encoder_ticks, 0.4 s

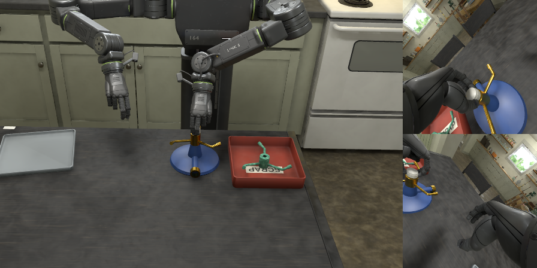R joints 95 77 -101 121 -112 52 -146, 485 -282 937, 0 0 -100, 95 31 0, 45, tips 12 10 105, 20 68 105, 5 69 106, -8 33 55, -18 32 50. L joints 103 7 -119 105 55 -65 106, 484 -59 875, -1 1 -100, -99 11 1, 21, tips 12 -23 104, 19 -56 105, 5 -56 104, -8 -34 49, -18 -33 44. Torso joints 682. Base. Camera 1593 -94 1608, -83 4 -56, 2 100 4
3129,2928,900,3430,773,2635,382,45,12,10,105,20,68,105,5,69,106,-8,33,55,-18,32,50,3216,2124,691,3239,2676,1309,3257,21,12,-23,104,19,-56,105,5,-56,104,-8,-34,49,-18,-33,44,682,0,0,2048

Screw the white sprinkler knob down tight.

3127,2930,899,3430,771,2632,382,46,13,10,105,19,69,105,5,69,105,-8,33,55,-18,32,50,3242,2225,629,3208,2854,1755,2534,6,13,-38,100,19,-50,103,5,-52,103,-9,-35,48,-18,-35,43,683,0,0,2048
